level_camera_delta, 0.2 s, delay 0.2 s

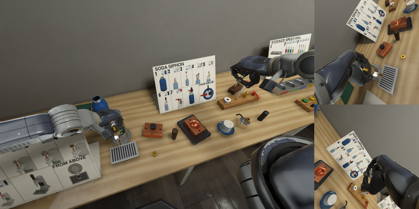R 321 347 428, 11 94 32, -54 -21 82, 9, tips 17 29 106, 18 62 108, 6 45 64, -10 42 58, -22 41 52. L -178 508 303, 0 100 0, -42 0 -91, 28, tips 15 -25 124, 23 -68 125, 6 -67 125, -10 -41 57, -22 -41 51. Base. Head -17 49. Camera 723, 0 75 66, 100 0 0

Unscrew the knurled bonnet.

R499500500500500500497t501502499i501495498r500500500l501499501 L500499501500416500485t502483496i499507499m500509497r500498499l500500499 B500500500 E501500
